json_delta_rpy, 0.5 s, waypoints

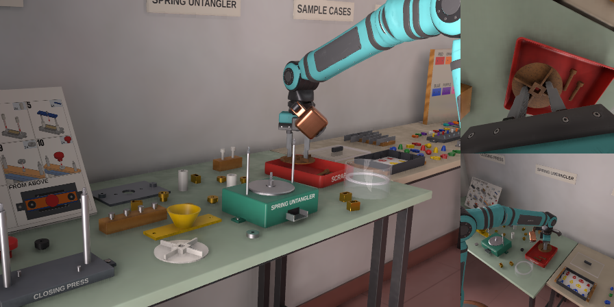R 718 -180 55, 0 0 -100, -85 -53 0, 35. Camera -207 982 396, 70 -68 -23, -69 -72 2

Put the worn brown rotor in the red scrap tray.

{"arm": {"position": {"x": 0.4, "y": 0.5, "z": -36.2}, "rotation": {"roll": 0.0, "pitch": 0.0, "yaw": -0.5}, "grip": 0.23}}
